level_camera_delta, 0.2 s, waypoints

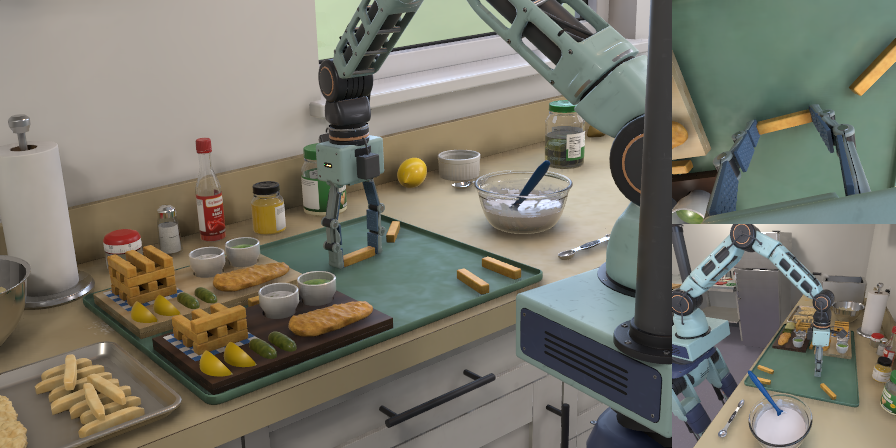R 2 515 1408, 0 100 0, 74 0 68, 75. Base. Camera 541, -2 32 95, 100 6 0

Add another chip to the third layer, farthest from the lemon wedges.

R499487498500500500499
